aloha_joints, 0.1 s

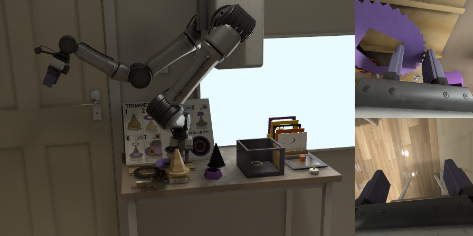R joints 52 -1 -10 72 3 -93 10, 725 -170 410, 50 0 -87, 0 -100 0, 94. L joints 42 -3 -117 89 40 -74 18, 193 -104 45, 2 0 -100, -100 7 -2, 34. Torso joints 601. Base. Camera 399 1548 628, -11 -97 -23, -99 13 -3
[0.741, -0.050, -2.037, 1.547, 0.690, -1.289, 0.307, 0.36, 0.901, -0.017, -0.171, 1.249, 0.048, -1.624, 0.172, 1.00, 0.601, 0.000, 0.000, 0.000]

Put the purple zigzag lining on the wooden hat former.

[0.802, -0.031, -2.009, 1.697, 0.722, -1.387, 0.352, 0.34, 0.900, -0.016, -0.171, 1.248, 0.048, -1.622, 0.172, 1.00, 0.602, 0.000, 0.000, 0.000]
